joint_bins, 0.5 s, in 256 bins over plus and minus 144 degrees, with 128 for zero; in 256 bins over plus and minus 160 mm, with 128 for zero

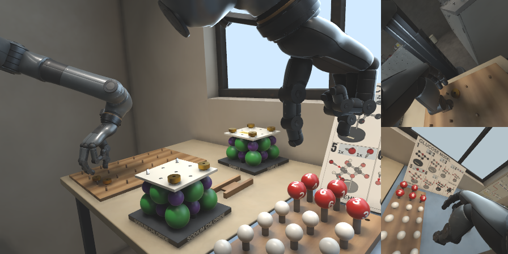R joints 47 111 -71 133 46 -48 86, 502 -399 244, 0 0 -100, 92 -40 0, 40, tips 17 8 124, 27 84 125, 6 44 75, -13 40 67. L joints 47 66 -70 103 106 -87 -121, 402 257 59, 0 -1 -100, 95 30 -1, 38, tips 16 -20 123, 26 -74 124, 6 -74 124, -13 -40 67. Torso joints 735. Base. Camera 174 -570 329, 57 80 -20, 80 -59 -8

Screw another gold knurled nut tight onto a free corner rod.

128 128 128 128 128 128 128 105 128 128 128 128 128 128 128 128 128 128 128 128 127 128 128 127 127 128 127 99 128 128 128 128 128 128 128 128 128 128 128 128 128 128 128 128
